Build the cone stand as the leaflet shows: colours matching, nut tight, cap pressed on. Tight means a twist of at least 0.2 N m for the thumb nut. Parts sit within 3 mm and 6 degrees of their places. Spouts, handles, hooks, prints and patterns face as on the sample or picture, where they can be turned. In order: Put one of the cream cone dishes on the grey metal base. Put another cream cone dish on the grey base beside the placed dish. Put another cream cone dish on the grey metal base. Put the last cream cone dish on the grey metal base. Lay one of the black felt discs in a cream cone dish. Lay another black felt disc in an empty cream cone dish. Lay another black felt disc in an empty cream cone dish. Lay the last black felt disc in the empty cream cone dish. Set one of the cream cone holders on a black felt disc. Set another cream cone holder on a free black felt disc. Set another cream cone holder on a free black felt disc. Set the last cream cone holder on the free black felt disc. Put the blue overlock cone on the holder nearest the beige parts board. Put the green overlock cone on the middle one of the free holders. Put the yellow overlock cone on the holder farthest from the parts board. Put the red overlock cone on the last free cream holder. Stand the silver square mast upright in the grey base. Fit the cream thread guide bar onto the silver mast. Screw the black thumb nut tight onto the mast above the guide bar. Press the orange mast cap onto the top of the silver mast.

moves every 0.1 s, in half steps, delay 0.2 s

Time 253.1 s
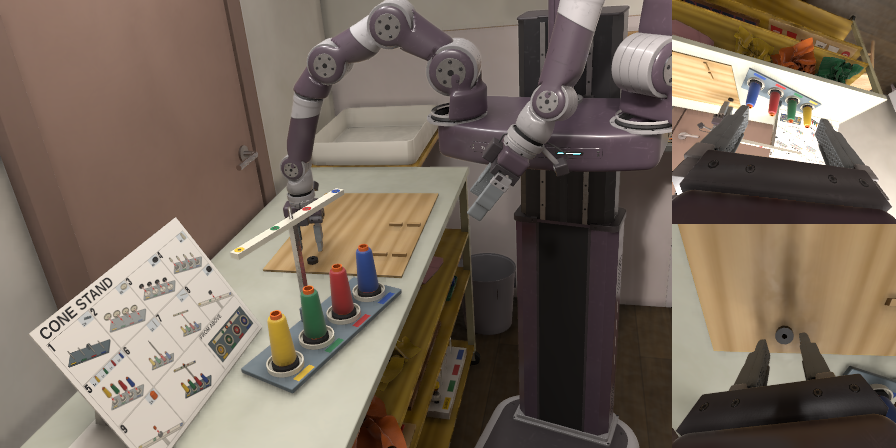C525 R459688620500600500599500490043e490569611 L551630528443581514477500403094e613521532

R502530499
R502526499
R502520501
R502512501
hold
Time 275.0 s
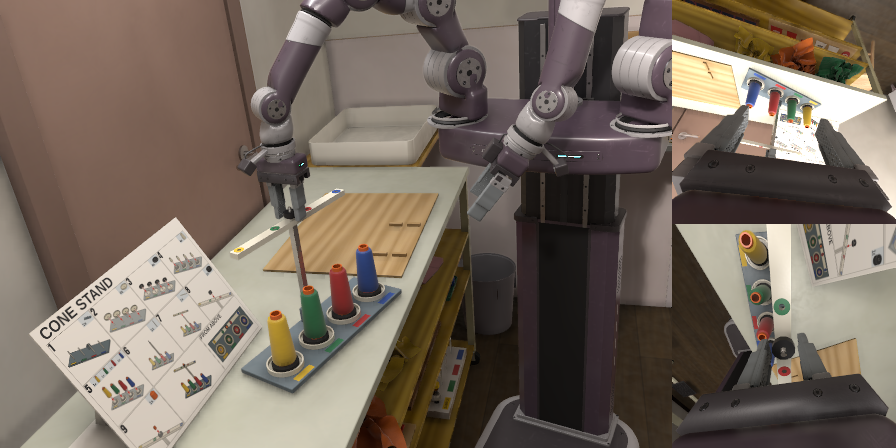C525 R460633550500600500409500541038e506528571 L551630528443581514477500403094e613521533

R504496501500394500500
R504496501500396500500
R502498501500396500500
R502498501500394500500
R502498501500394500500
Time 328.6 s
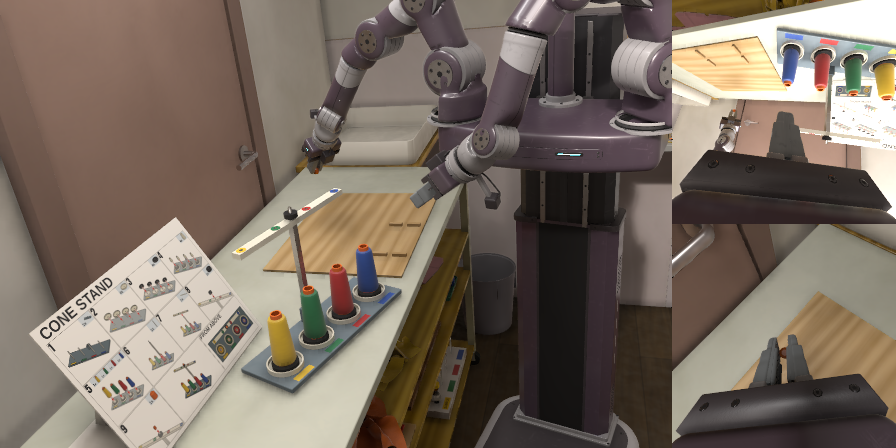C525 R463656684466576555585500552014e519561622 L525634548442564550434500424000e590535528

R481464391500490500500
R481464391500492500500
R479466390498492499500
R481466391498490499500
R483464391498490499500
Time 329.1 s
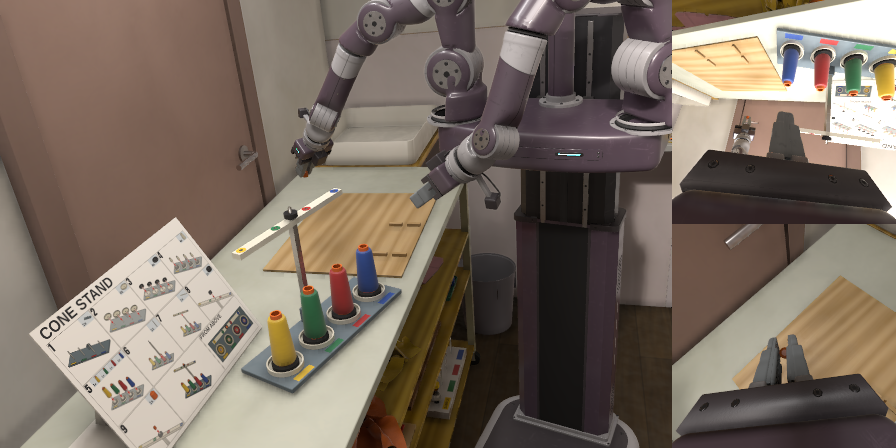C525 R458647655462576552581500559014e520549607 L525634548442564550434500424000e590535528

R486464390500490500500
R490464391500490500500
R492464390498490499500
R496464389498490499500
R500464390498490499500
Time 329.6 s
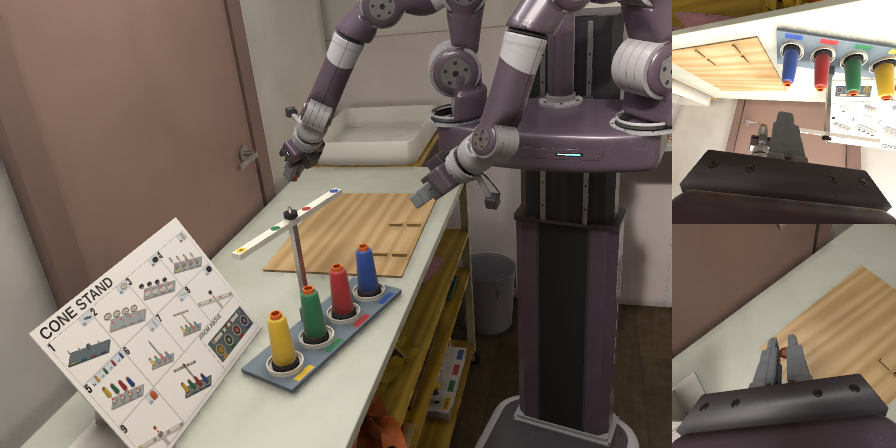C525 R453638626458576549575500566014e521540594 L525634548442564550434500424000e590535528

R504464391498492499500
R507466390500492500500
R511466389500490500500
R515466390498490499500
R519464391498490499500
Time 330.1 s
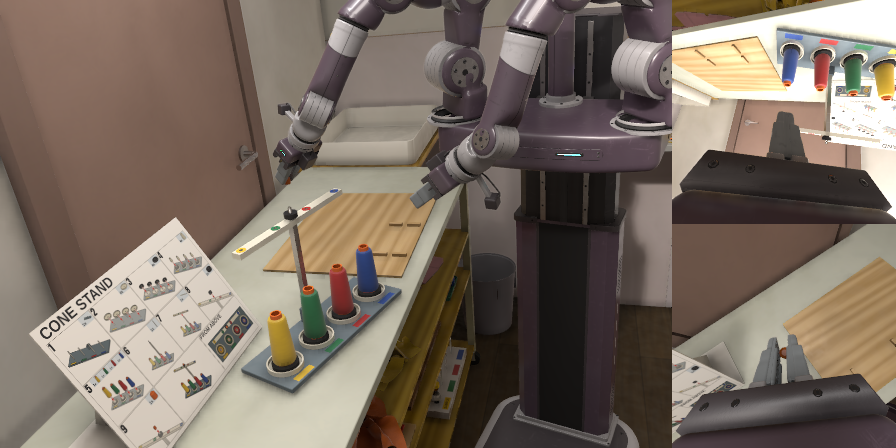C525 R453629597454576545570500572014e523532583 L525634548442564550434500424000e590535528

R523464392500490500500
R527464391500490500500
R531468392498492499500
R532474397498492499500
R531482405498492499500
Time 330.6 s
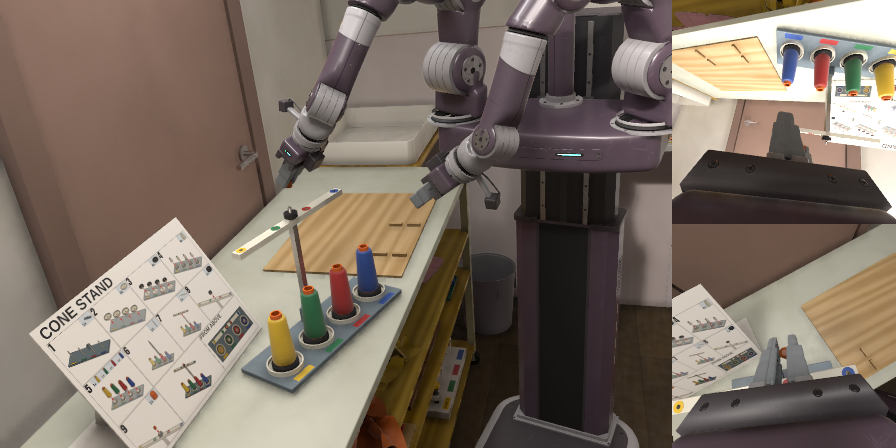C525 R458620568450576541563500578014e528528573 L525634548442564550434500424000e590535528

R525504434501494498500
R514524465500496500500
R508520488
hold
R504498501
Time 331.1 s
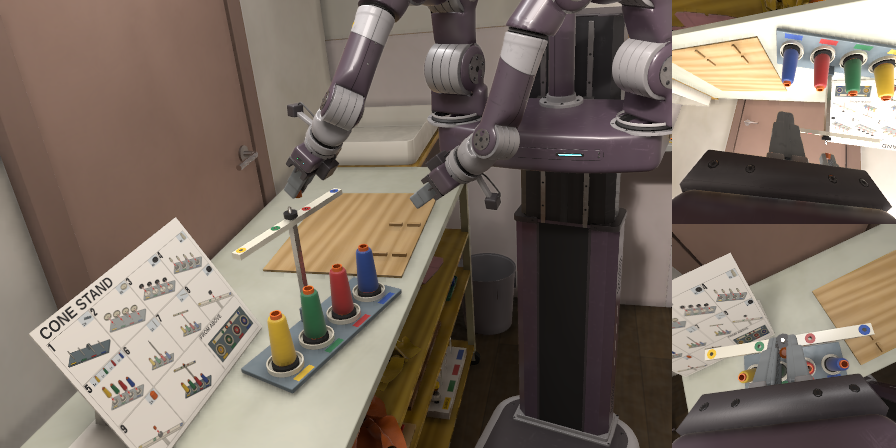C525 R464619548448576538559500581014e529529564 L525634548442564550434500424000e590535528

hold
hold
Re482470482
hold
hold
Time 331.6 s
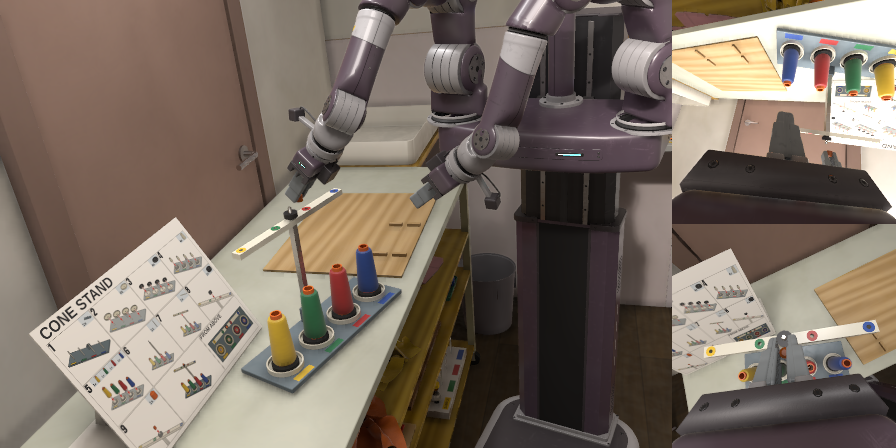C525 R464620547447576538558500581014e529529563 L525634548442564550434500424000e590535528

R503498503
R505498505
hold
hold
hold
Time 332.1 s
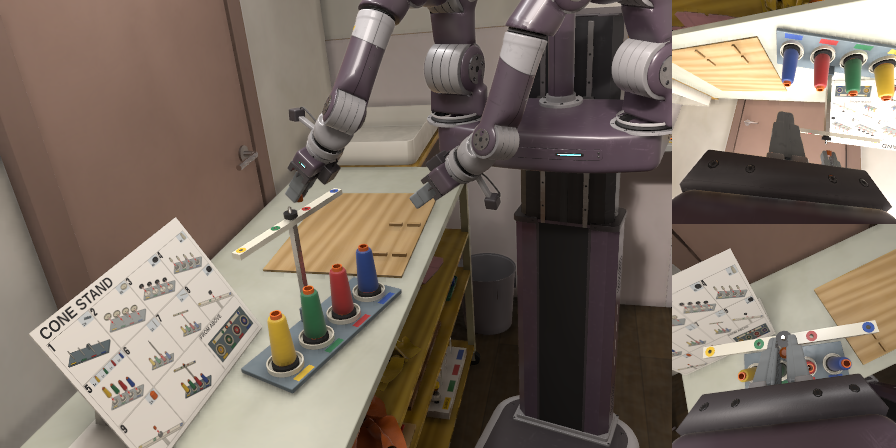C525 R465620548447576538558500581014e529529563 L525634548442564550434500424000e590535528

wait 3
R491500508
R479502515e480496498 Le502500501
R472504517
R475506516500500500500
R487508511
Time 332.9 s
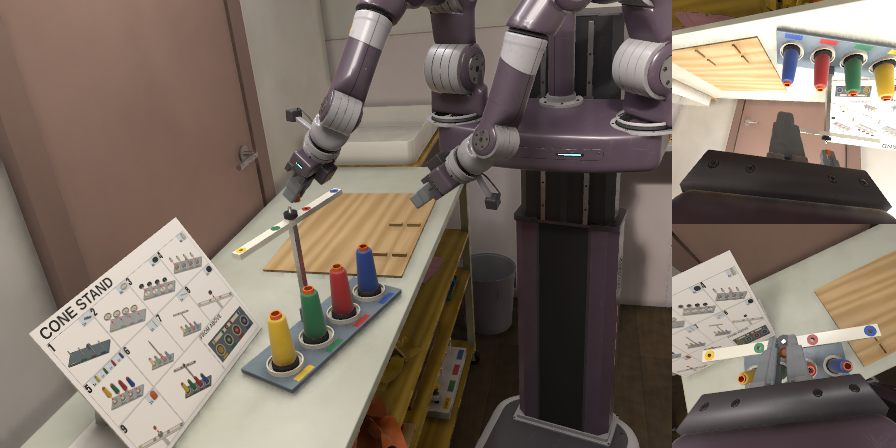C525 R462621549448576538559500581014e527529563 L525634548442564550434500424000e590535528

R496508505
R504508501
R506508502
R504510501
R502510501
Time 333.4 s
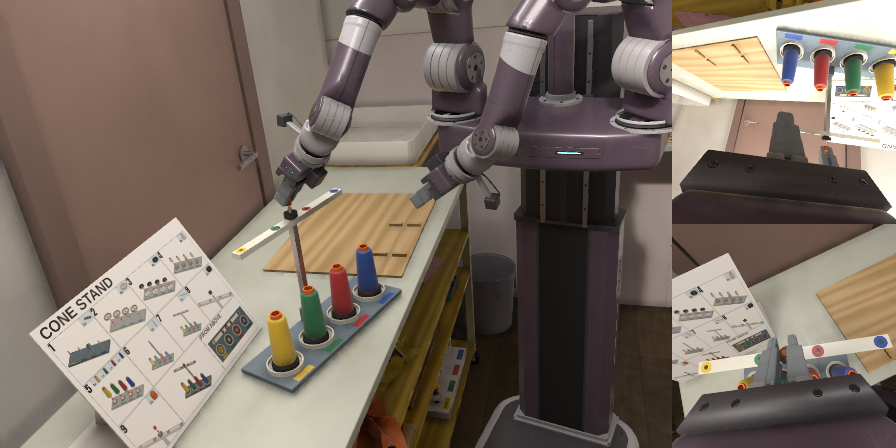C525 R458623551448576538559500581014e524530563 L525634548442564550434500424000e590535528

hold
hold
hold
hold
hold
R504504501
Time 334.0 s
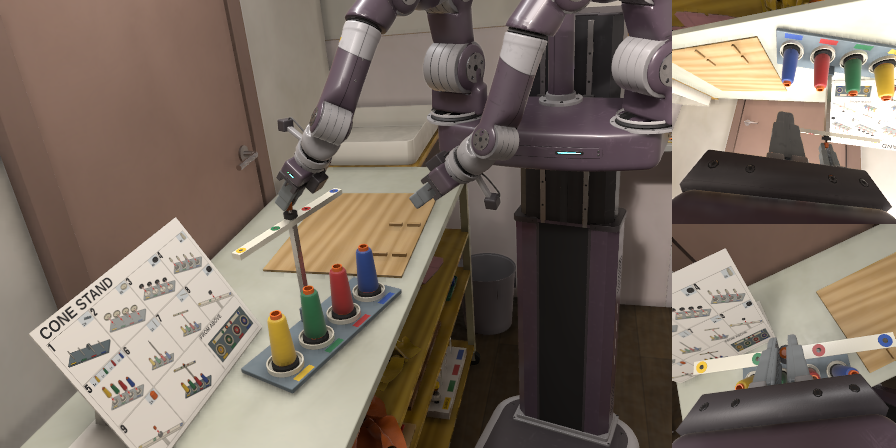C525 R458625551448576538559500581014e523532562 L525634548442564550434500424000e590535528

R504512501
R504514501
R506516502
R503524503
R503530503
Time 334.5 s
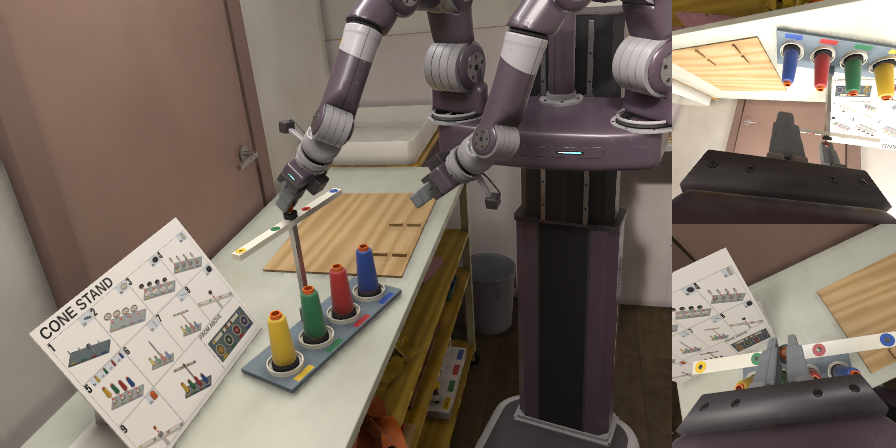C525 R458626551447576538559501581014e523532562 L525634548442564550434500424000e590535528

R503534505
R500540506
hold
hold
hold
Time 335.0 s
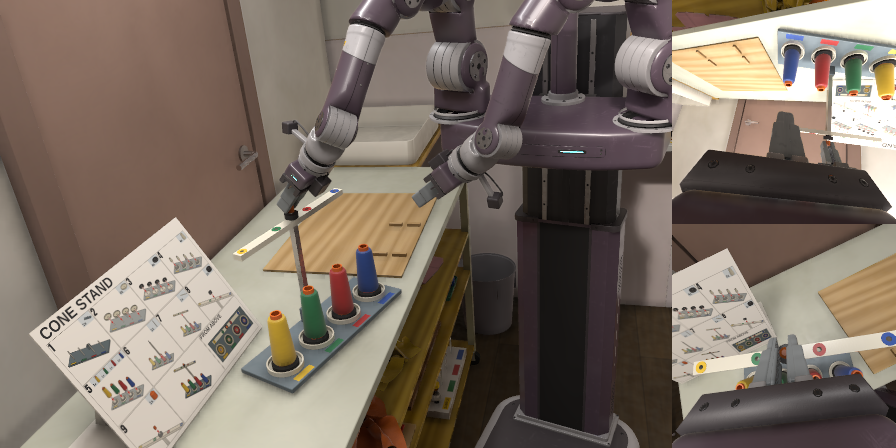C525 R459627551445575538558502581014e523534561 L526633549442564550434500424000e590535528

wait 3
R498528508
R498516508
R498506508
R500496506
R503494505
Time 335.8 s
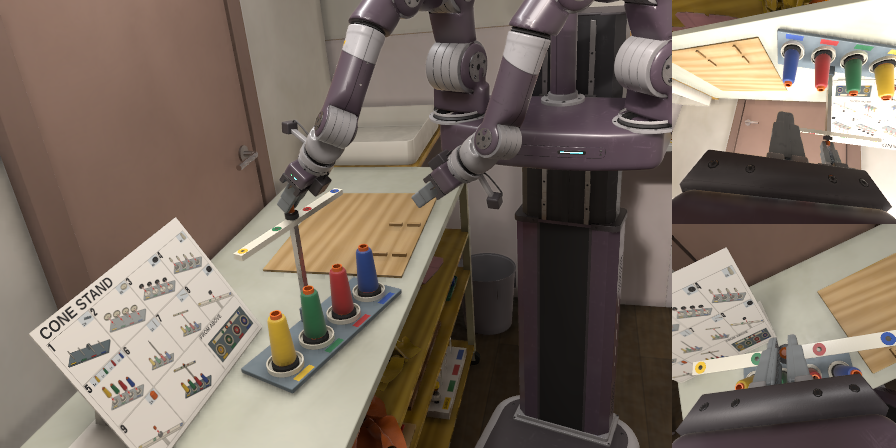C525 R459627551446575538558501581014e523533561 L526634548442564550434500424000e590535528

R503492503
R506494502500500500500
hold
hold
R502496501
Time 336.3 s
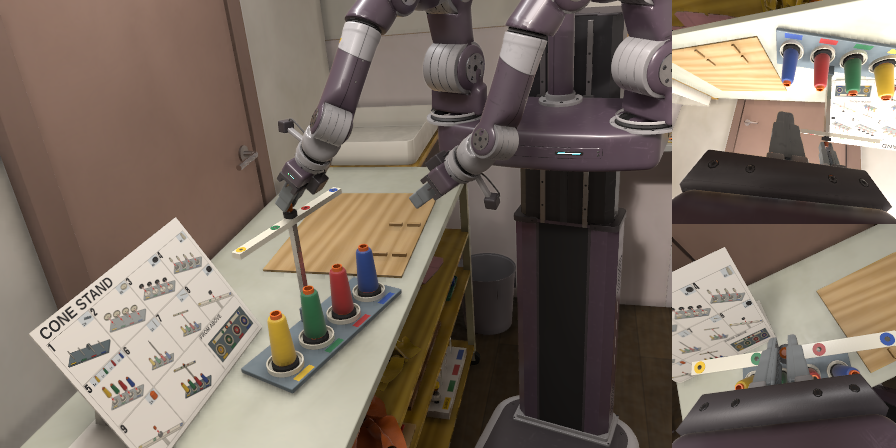C525 R458626551448577537559500581014e523532562 L525634548442564550434500424000e590535528

hold
hold
hold
hold
R504500499
R504502499500500500518
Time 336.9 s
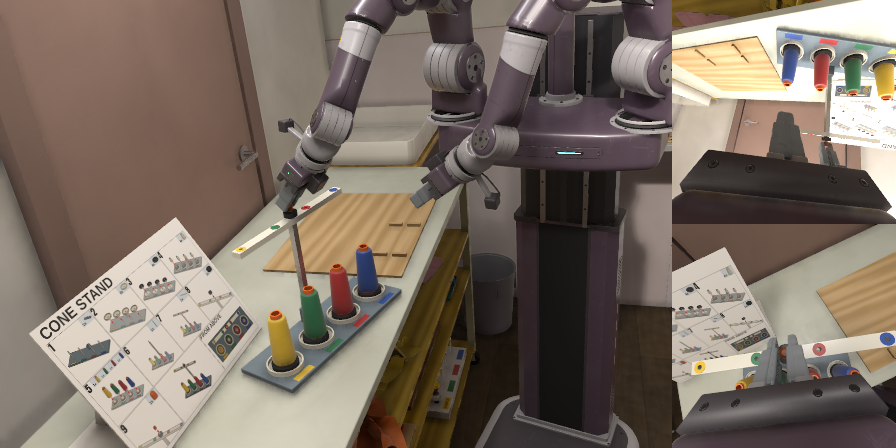C525 R458626551448577537558500581014e523532562 L525634548442564550434500424000e590535528

R504502501
hold
hold
hold
hold
R502480501500500500540
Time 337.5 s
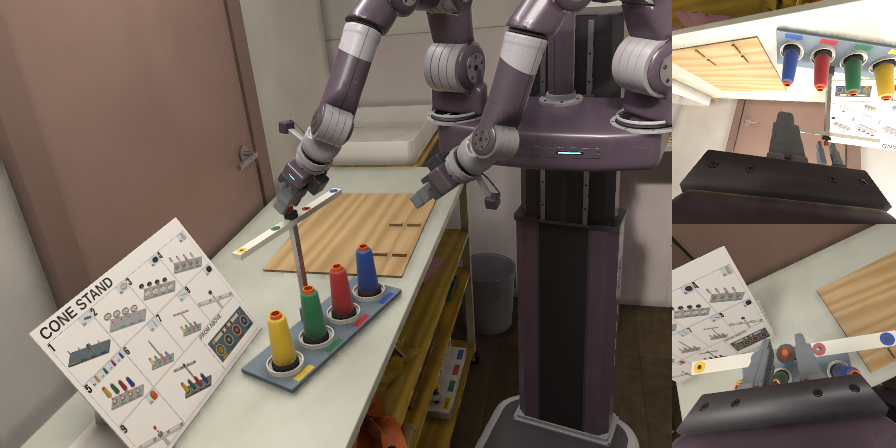C525 R458627551448577537558500581032e523532562 L525634548442564550434500424000e590535528

R504456501500500500540
R508430502500500500540
R519418507500500500530
R546430521
R575454536
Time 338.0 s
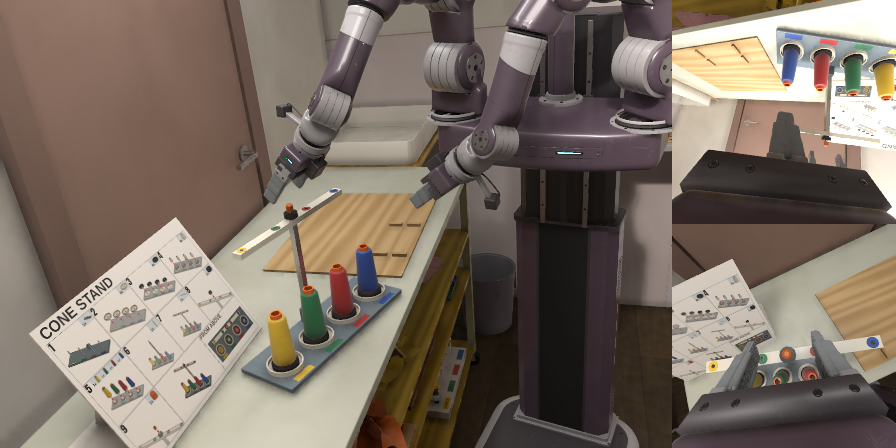C525 R459616552448577537558501581088e526527565 L525634548442564550434500425000e590535528

R594476543
R597488546
R595492546
R588494542
R568496532
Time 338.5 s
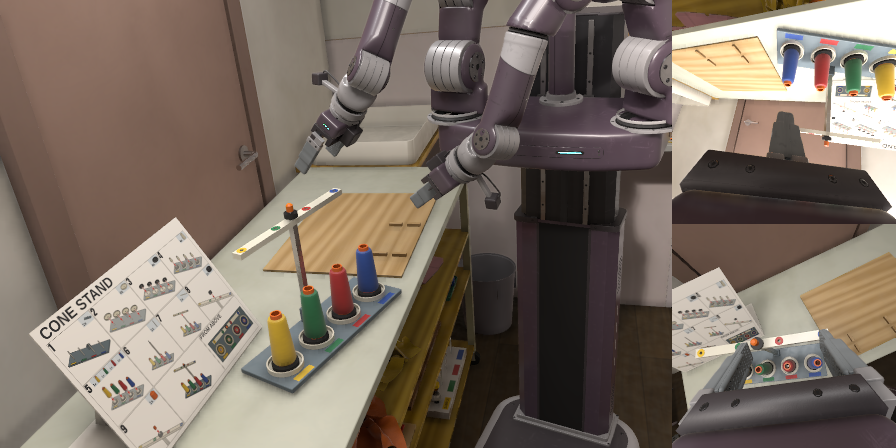C525 R479607561447577536558501582094e541516576 L525634548442564550434500425000e590535528

R548498522
R525498513
R511500505
hold
hold
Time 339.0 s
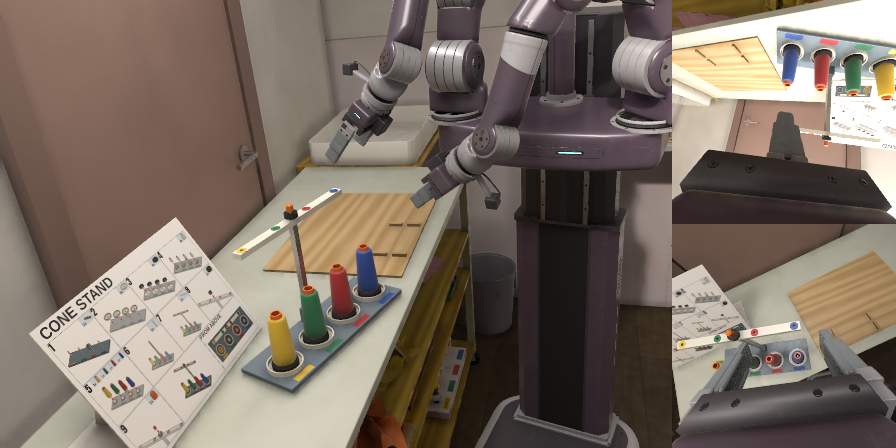C525 R492606568447577537558501581094e547508581 L525634548442564550434500425000e590535528

hold
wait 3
R502500499
hold
hold
hold
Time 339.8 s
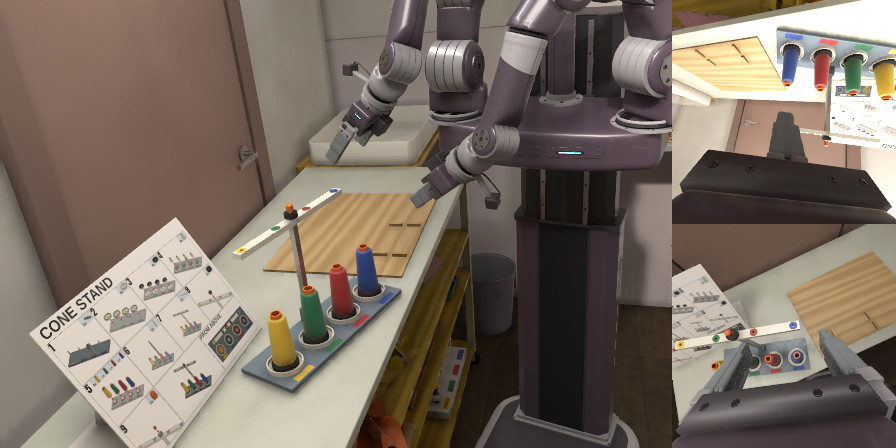C525 R492607567448577537558500581094e547508580 L525634548442564550434500424000e590535528

L502498501500500500540
L502498501500500500540
L502500501500500500540
L502500501500500500540
L502498499500500500540
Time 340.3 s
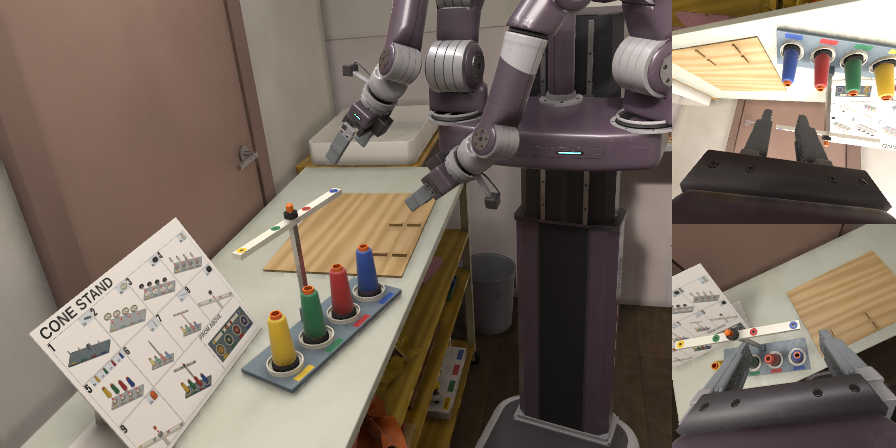C525 R492607567448577537558500581094e547508580 L525634548442564550434500424043e590535528

L502498499500500500521
hold
hold
hold
hold
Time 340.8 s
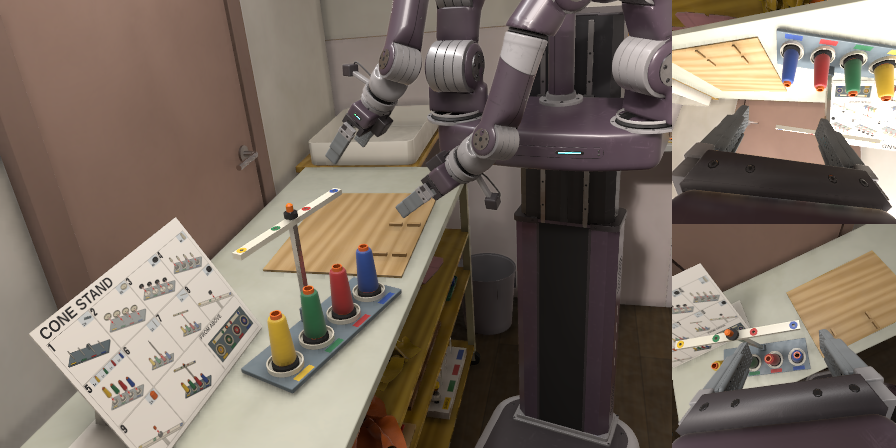C525 R492607567448577537558500581094e547508580 L525634548442564550434500424094e590535528

hold
hold
hold
hold
hold
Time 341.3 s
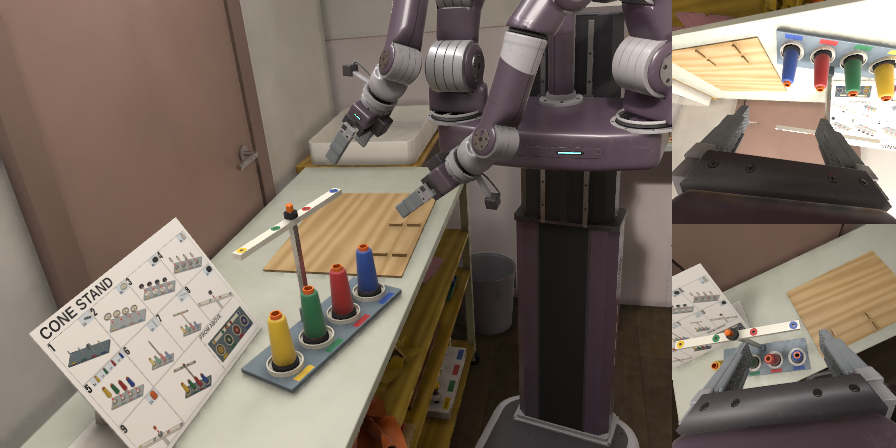C525 R492607567448577537558500581094e547508580 L525634548442564550434500424094e590535528

done
